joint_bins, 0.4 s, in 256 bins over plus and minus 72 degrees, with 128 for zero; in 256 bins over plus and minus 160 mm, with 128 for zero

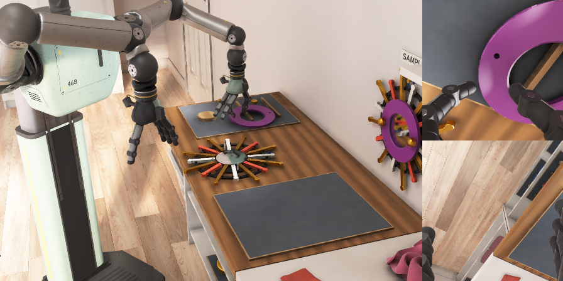R joints 126 20 -115 109 -68 28 87, 479 -74 269, 0 0 -100, 0 100 0, 126, tips 0 -75 145, 23 74 147, 0 74 147, -23 74 147. L joints 80 112 -100 102 -69 0 -23, 231 650 65, 1 0 -100, 22 98 0, 35, tips 0 27 145, 23 -102 129, 0 -25 146, -23 -102 129. Torso joints 707. Base. Camera 1490 -1001 939, -59 68 -43, 77 63 -4

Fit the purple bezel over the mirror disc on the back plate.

128 128 128 128 128 128 128 255 128 128 128 128 128 128 128 128 128 128 128 128 128 122 128 126 121 124 132 104 128 135 128 128 128 128 128 121 128 128 128 128 126 128 128 128
